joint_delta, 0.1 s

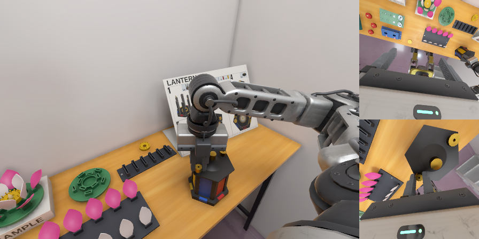R joints 49 74 -45 133 -94 101 -87, 313 -286 135, 0 0 -100, -63 -78 0, 18. L joints 153 22 -123 74 -35 104 -138, 400 140 469, 0 0 -100, 0 -100 0, 110. Torso joints 370. Base. Camera 109 -56 483, 65 -52 -55, -63 -78 0

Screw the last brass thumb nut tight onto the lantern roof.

R490499504500494498769482 L499499500498500501499500 B500500500
